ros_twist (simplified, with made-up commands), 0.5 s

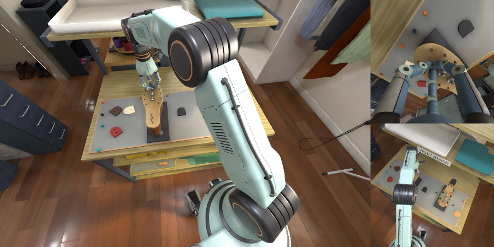R 585 119 195, 0 0 -100, -100 3 0, 8, tips 0 -11 147, 11 6 147, -10 6 147. Base. Camera 36 181 661, 49 -22 -84, -41 -91 0

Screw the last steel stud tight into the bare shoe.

twist: {linear: {x: 0.000, y: 0.000, z: -0.001}, angular: {x: 0.01, y: -0.01, z: -2.00}}
gripper: {position: 0.000}
thumb: {thumb_x: 0.000, thumb_y: 0.012, thumb_z: -0.007}
index: {index_x: -0.016, index_y: -0.010, index_z: -0.010}
middle: {middle_x: 0.020, middle_y: -0.011, middle_z: -0.011}
cmd_vel: {linear: {x: 0.000, y: 0.000}, angular: {z: 0.000}}
